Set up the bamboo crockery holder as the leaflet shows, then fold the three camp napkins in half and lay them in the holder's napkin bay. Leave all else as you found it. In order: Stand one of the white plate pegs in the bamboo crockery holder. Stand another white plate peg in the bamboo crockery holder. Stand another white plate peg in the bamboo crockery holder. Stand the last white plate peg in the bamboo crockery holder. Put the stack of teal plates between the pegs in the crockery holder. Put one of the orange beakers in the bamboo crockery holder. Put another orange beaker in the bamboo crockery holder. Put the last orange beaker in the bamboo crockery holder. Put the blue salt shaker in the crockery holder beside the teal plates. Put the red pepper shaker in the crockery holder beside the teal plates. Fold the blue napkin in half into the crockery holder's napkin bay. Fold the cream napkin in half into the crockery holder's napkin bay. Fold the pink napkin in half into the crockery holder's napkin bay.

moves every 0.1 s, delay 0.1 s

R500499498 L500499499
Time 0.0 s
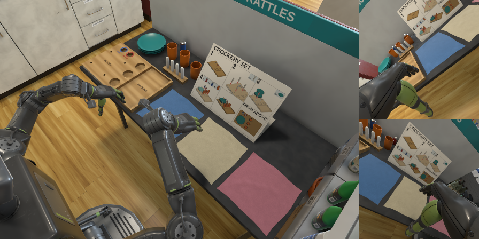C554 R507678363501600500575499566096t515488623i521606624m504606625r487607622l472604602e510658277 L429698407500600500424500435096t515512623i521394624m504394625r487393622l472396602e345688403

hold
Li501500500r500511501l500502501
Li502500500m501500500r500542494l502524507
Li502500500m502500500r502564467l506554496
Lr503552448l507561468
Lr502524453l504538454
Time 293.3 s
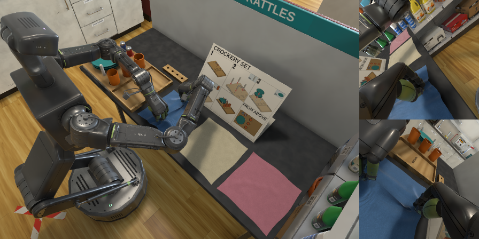C554 R509725442498600503431497572000t513544624i522550625m503551625r488551622l472553609e499685359 L477726410502600499430502572000t514459623i522450625m504450625r487450621l472447609e411682487

Lt503478489i498512494m501507496
Rt501501499i501501500 Lt502488495i499507497m500504498
Rt501502499i501501500m500499500 Lt501498499i499502499m500501499
R499498500t501501500i502505502m501500500r500501500l500501500 L499498500t501503501i498499501m500499500r500499501l500499500
R499495500t500492501i501510502m499508501r499508500l499508501 L499495500t500511502i500492502m500492501r500491501l499492501
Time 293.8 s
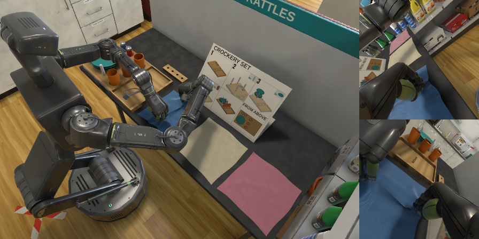C554 R509725442498600503431497572000t513544623i522549625m503551625r488551622l472553609e499685359 L477726410502600499430502572000t514456621i523451625m504450625r487450621l472447609e411682487

R498491500t500478502i501523502m499517502r499519501l499519501 L499491500t500522502i501478502m499479501r500483501l497482501
R498487500t500470501i500528501m499527502r500522501l499523500 L498487500t500527502i500473501m500475501r500475500l499479501
R499484500t500478500i500521499m501518500r501515499l501518499 L498484500i500478499m500483500
R499483500t501489499i499511498m501511498r501509499l501510499 L499483500i498487498m501490499r501488499l501490499
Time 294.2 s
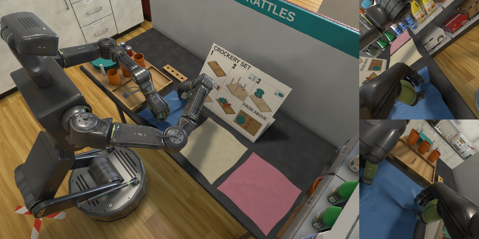C554 R509721442498600503431497572037t513521624i523573628m503572628r487570623l471573610e500683359 L477722410502600499430502572036t514479624i523428628m503428626r487429622l470428611e411679487

R499484500r500506499 L499485500t501503500i499497498l502494499
R499487500t501500500i499501499 L499487500
R498491501 L499490500
R498495501i499499500 Lt501499500i499501500
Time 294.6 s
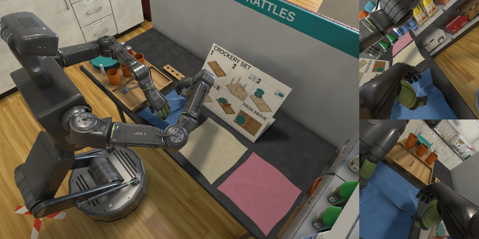C554 R509715442498600503431497572049t514515624i522579626m504578625r487578622l472580609e500681359 L477716410502600499430502572048t514485624i522422625m504422625r488422621l472420610e412677487

Rt501501501i499499500
hold
hold
R498501499t500501500i500498500m500499500r500497500l500497500 L499502500r500504500l500503500
R498504499t501506499i500496499m500498499 L499504501t500495500i500503500m500501500
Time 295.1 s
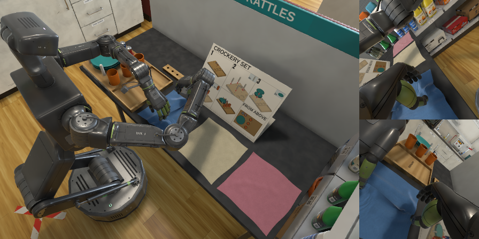C554 R509715443498600503431497572047t515516625i521578626m504578625r487578622l472580609e500681359 L478716410502600499430502572047t515484624i521423625m504422625r488422621l473420610e412677487

R498507498t500504500m500496500r500497500 L499507501t500496500m500504500
R498509498t500504500m500499500 L499510502i500502500m500501500
R498511498t499500500i500499500m500498500 L500511501i500501500m500503500
R498511498499500499500t500503500i500498501 L500510501t500497500i500502500m500501500
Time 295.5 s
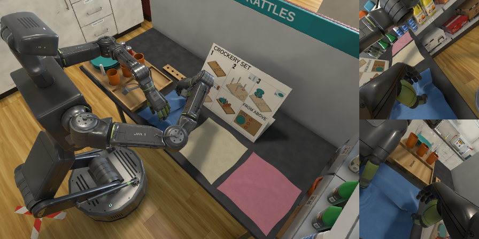C554 R509719442498600503431497572040t515520624i521574625m504575625r487575622l472577609e500683358 L478720411502600499430502572041t515480624i521425625m504424625r488425621l472423610e411679487

R498511498t500499500i500500501 L499510501t500501500i500501500m499500500
R498511498 L499511502t500501500m500501500
R498511498i500501500e500501498 L500511502
R498510498 L500511501m500501500
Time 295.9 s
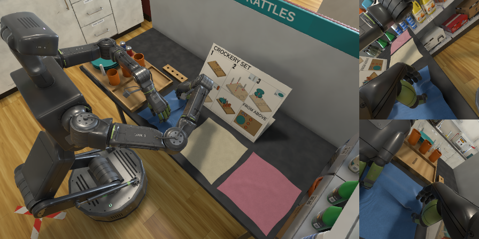C554 R508724441499600502431498572039t515520624i521574626m504574625r487575622l472577609e499685357 L478725411502600499430502572040t515481624i521427625m504426625r488425621l472423610e411682487

R498508498 L500509501500500501500
R497508499499499500500 L500508501
R498506499 L499506501e500500500
R498505499 L499505501
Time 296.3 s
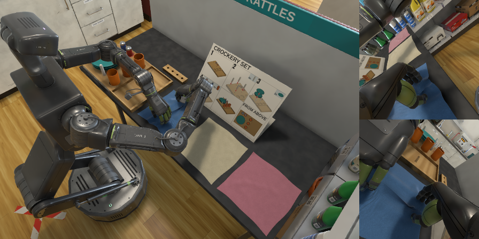C554 R508728440499600501430499572040t515520624i521574626m504574625r487575622l472577609e499686357 L479729411501600499430501572040t515481624i521426625m504426625r488425621l472423610e411684487

R498504499 L499503501
L499502500
R499500500
hold
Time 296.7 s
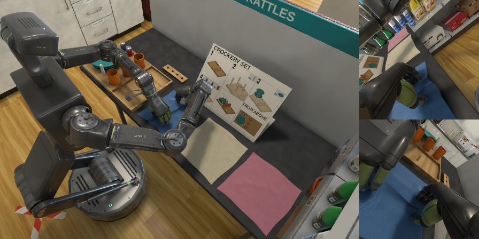C554 R508730440499600501430499572040t515520624i521574626m504574625r487575622l472577609e499686356 L479731412501600499430501572040t515481624i521426625m504426625r488425621l472423610e411684487

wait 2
R498499500 L499500500
R498500500
R499501500 L498501500
R499501500
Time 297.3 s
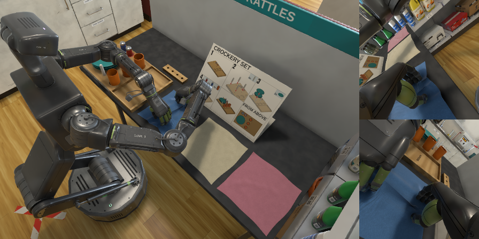C554 R508730440499600501430499572040t515520624i521574626m504574625r487575622l472577609e499687356 L479731412501600499430501572040t515481624i521426625m504426625r488425621l472423610e411684487

R499501500
R499501500 L499500500
R499502500
L499501500
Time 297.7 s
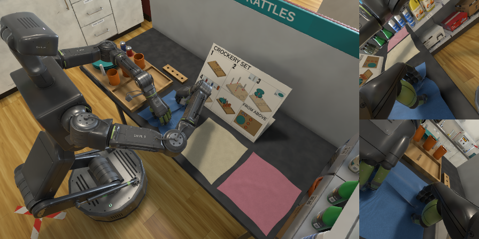C554 R508731440499600501430499572040t515520624i521574626m504574625r487575622l472577609e499687356 L479731412501600499430501572040t515481624i521426625m504426625r488425621l472423610e411685487

L499501500
L499502500
Li500499500
R499501500
Lm501499500
hold
Lt500499501
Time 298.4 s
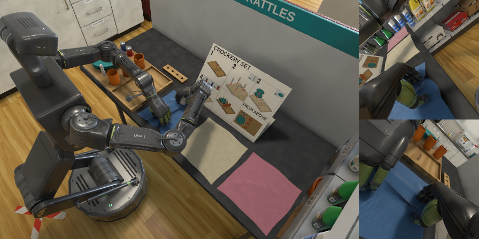C554 R508731440499600501430499572040t515519624i521574626m504574625r487575622l472577609e499687357 L479732412501600499430501572040t515481624i521426625m505426625r488425621l472423610e411685486

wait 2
L499501501
R498501500500500500500 Lm499500500
hold
L499501500501500500500
R499501499499500500500
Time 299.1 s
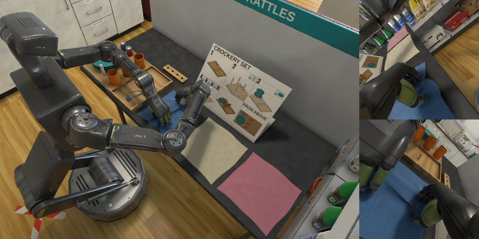C554 R508731440500600501430499572040t515519624i521574626m504574625r487575622l472577609e499687357 L479732412500600499430501572040t515480625i521426625m504426625r488425621l472423610e411684486

L499500501
R499501500500500500500 Lt499499499
hold
hold
